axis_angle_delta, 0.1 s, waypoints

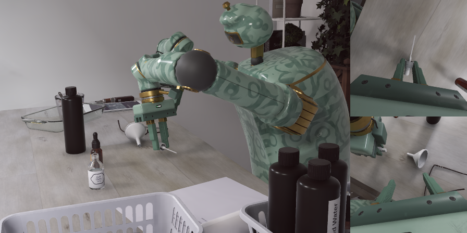R 450 -47 97, 32 38 -87, 76 -65 0, 74. L 472 126 31, -12 23 -97, 86 50 1, 21. Camera 559 1379 415, -10 -97 -24, -99 11 -3

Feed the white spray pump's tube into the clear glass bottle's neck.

right position: -0.1 0.0 0.1
left position: 0.5 0.9 4.0; rotation: 0.55 -0.36 0.76 0.1; gripper: 0.0
